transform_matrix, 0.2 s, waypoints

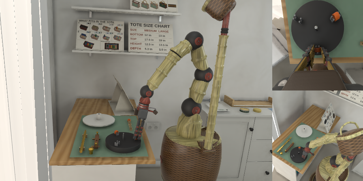R 381 72 75, 16 4 -99, 2 -100 -4, 25. Camera 538 1411 714, -10 -96 -26, -99 9 5
matrix: 0.986 0.021 0.163 0.381 0.014 -0.999 0.041 0.072 0.164 -0.038 -0.986 0.075; gripper: 0.025

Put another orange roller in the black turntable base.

matrix: 0.986 0.020 0.164 0.381 0.014 -0.999 0.040 0.072 0.164 -0.037 -0.986 0.075; gripper: 0.037
